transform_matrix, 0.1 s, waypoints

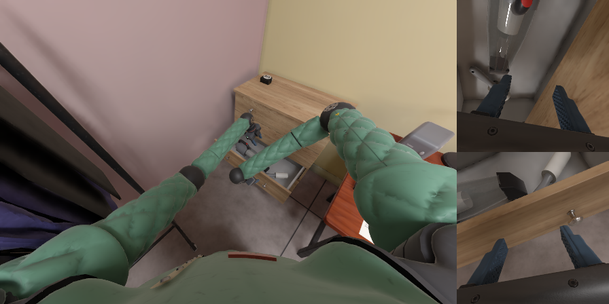R 618 -230 388, 35 -58 -73, -87 -50 -3, 73. L 847 -306 470, -4 -45 -89, 67 -67 31, 58. Camera 139 -13 1243, 63 -8 -77, -12 -99 0
right matrix: 0.350 -0.867 0.355 0.618 -0.644 -0.498 -0.581 -0.230 0.680 -0.025 -0.733 0.388; gripper: 0.073
left matrix: 0.738 0.673 -0.037 0.847 0.588 -0.670 -0.453 -0.306 -0.330 0.313 -0.891 0.470; gripper: 0.058

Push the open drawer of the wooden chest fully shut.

right matrix: 0.351 -0.865 0.359 0.625 -0.640 -0.502 -0.582 -0.236 0.683 -0.026 -0.730 0.363
